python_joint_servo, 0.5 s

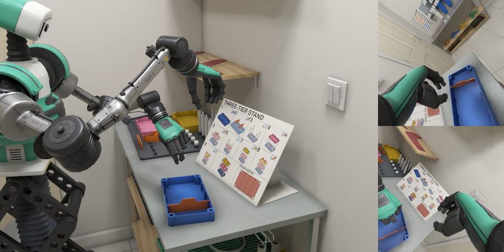R joints 75 50 -44 97 81 -76 -1, 553 -176 398, 12 11 -99, 75 64 16, 29, tips 15 25 124, 21 69 125, 4 69 125, -12 70 122, -28 72 109. L joints 46 21 -53 105 43 -66 -15, 474 -66 177, 29 -1 -96, -31 95 -11, 17, tips 15 -31 124, 24 -63 126, 6 -63 125, -10 -40 66, -21 -39 60. Torso joints 325. Base. Camera 380 -1168 694, 12 93 -34, 99 -14 -4
right.servo_j([1.304, 0.868, -0.775, 1.688, 1.420, -1.325, -0.015])
right.gripper.move(0.029)
right.move_thumb(0.015, 0.025, 0.124)
right.move_index(0.021, 0.069, 0.125)
right.move_middle(0.004, 0.069, 0.125)
right.move_ring(-0.012, 0.070, 0.122)
right.move_little(-0.028, 0.072, 0.109)
left.servo_j([0.797, 0.364, -0.925, 1.835, 0.757, -1.160, -0.265])
left.gripper.move(0.017)
left.move_thumb(0.015, -0.031, 0.124)
left.move_index(0.024, -0.063, 0.126)
left.move_middle(0.006, -0.063, 0.125)
left.move_ring(-0.010, -0.040, 0.066)
left.move_little(-0.021, -0.039, 0.060)
torso.move(0.325)
base.move(0.000, 0.000, 0.000)

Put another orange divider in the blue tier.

right.servo_j([1.304, 0.868, -0.775, 1.689, 1.419, -1.326, -0.014])
right.gripper.move(0.030)
right.move_index(0.021, 0.069, 0.126)
right.move_little(-0.027, 0.072, 0.109)
left.servo_j([0.696, 0.625, -0.724, 2.145, 0.785, -1.309, -0.012])
left.gripper.move(0.018)
left.move_thumb(0.015, -0.030, 0.124)
left.move_ring(-0.010, -0.040, 0.065)
